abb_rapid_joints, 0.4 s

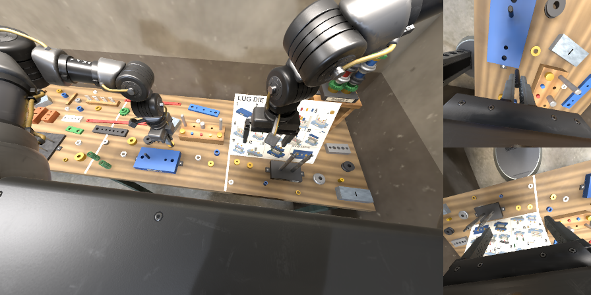R joints 121 11 -113 131 -58 13 -153, 375 -96 298, 0 0 -100, 0 100 0, 110. L joints 93 41 -112 122 -72 -10 79, 425 271 150, 1 0 -100, 100 0 1, 11. Torso joints 875. Base. Camera 115 8 702, 48 6 -88, 12 -99 0
T_ROB_R: MoveAbsJ [121.1,11.3,-112.9,131.1,-58.1,13.0,-152.7], vmax, fine, tool0;
T_ROB_R: g_MoveTo 110.0;
T_ROB_L: MoveAbsJ [92.6,40.8,-112.1,122.3,-71.6,-9.9,79.4], vmax, fine, tool0;
T_ROB_L: g_MoveTo 10.5;
Set_torso [874.8];
Set_base [0.0,0.0,0.0];

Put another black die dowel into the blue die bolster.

T_ROB_R: MoveAbsJ [121.1,11.4,-112.9,131.1,-58.2,12.9,-152.8], vmax, fine, tool0;
T_ROB_L: MoveAbsJ [85.7,48.0,-114.7,124.8,-68.2,-18.6,73.8], vmax, fine, tool0;
T_ROB_L: g_MoveTo 0.0;
